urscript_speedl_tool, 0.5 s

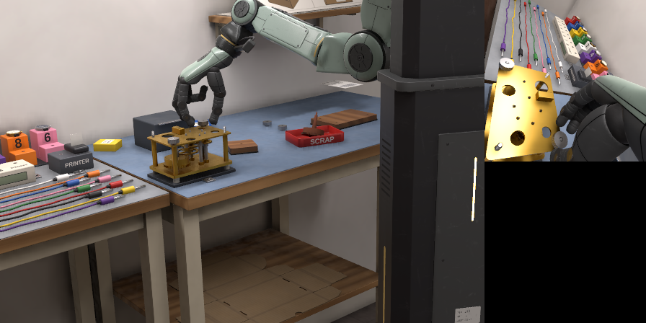R -110 397 1689, 0 100 0, -100 0 -5, 33, tips 18 30 149, 31 82 150, 8 82 150, -13 48 80. Base. Camera 510, -1 29 96, 100 4 0

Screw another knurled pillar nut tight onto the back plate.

speedl(in_tool([-0.001, -0.008, 0.001, 0.01, 0.00, -1.21]), a=5)
rq_move(191)
set_thumb([0.002, 0.007, 0.000])
set_index([0.000, -0.004, 0.000])
set_middle([0.000, -0.004, 0.000])
set_ring([0.000, 0.000, 0.000])
set_base([0.000, 0.000, 0.000])
